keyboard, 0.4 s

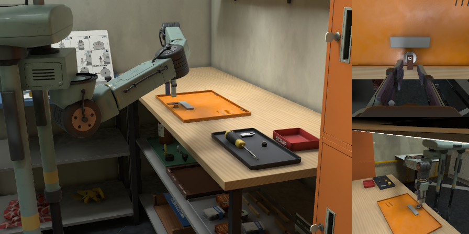R -24 407 1727, 0 100 -1, 29 -1 -96, 34. Base. Camera 482, -1 29 96, 100 2 0

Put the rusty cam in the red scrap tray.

> f11 w1
